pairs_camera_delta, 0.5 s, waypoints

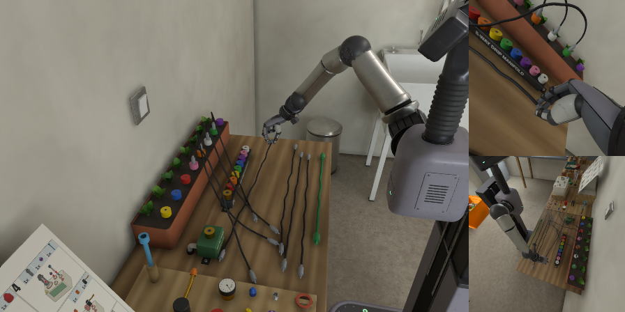R 145 -60 1400, 1 89 46, -96 -12 26, 6, tips 12 29 104, 21 46 105, 4 48 106, -8 35 48. Base. Camera 808, -5 -83 -56

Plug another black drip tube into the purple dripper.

position x=+76 y=-14 z=-37 rotation rx=-32.6 ry=-2.4 rz=+10.7 grip=-6 thumb thumb_x=+2 thumb_y=+21 thumb_z=-9 index index_x=-3 index_y=-9 index_z=-5 middle middle_x=+0 middle_y=-12 middle_z=-5 ring ring_x=+0 ring_y=+1 ring_z=-1 | base forward=+0 left=+0 turn_left=+0.0
